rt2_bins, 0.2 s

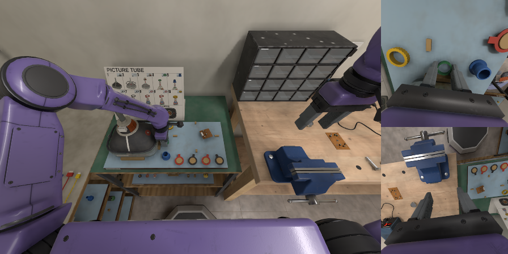R 351 -349 1098, 0 0 -100, -3 100 0, 60. L 486 127 774, 0 0 -100, -100 5 0, 34. Base. Camera 123 -1 1402, 58 -1 -81, -1 -100 0

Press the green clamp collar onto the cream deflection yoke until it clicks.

0 128 128 128 128 128 128 93 128 128 134 128 128 128 254 128 128 128
